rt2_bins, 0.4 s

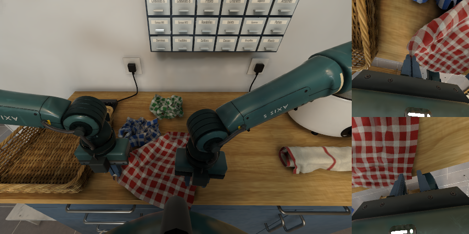R 298 -54 953, 1 0 -100, -9 -100 0, 34. L 322 169 963, 0 0 -100, 0 -100 0, 2. Base. Head 0 42. Camera 113 0 1358, 74 0 -67, 0 -100 0

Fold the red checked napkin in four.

0 118 150 115 129 128 88 177 129 119 120 127 128 128 255 128 128 128 128 128
